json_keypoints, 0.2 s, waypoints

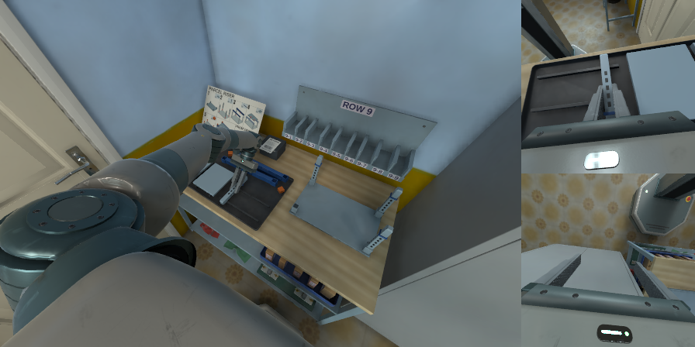R 360 -495 1041, 0 0 -100, 0 100 0, 128. L 518 475 804, -64 0 -76, 0 100 0, 19. Base. Head 34 49. Camera 119 43 1577, 54 37 -75, 56 -83 0
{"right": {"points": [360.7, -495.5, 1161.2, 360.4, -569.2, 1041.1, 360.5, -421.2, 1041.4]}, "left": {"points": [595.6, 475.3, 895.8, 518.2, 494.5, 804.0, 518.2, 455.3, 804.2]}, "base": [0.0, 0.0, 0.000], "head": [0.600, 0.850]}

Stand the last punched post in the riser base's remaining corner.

{"right": {"points": [360.5, -495.3, 1161.3, 360.4, -569.1, 1041.2, 360.5, -421.1, 1041.4]}, "left": {"points": [595.0, 475.1, 902.4, 518.2, 485.0, 810.1, 518.2, 464.7, 810.2]}, "base": [0.0, -0.6, 0.000], "head": [0.582, 0.850]}
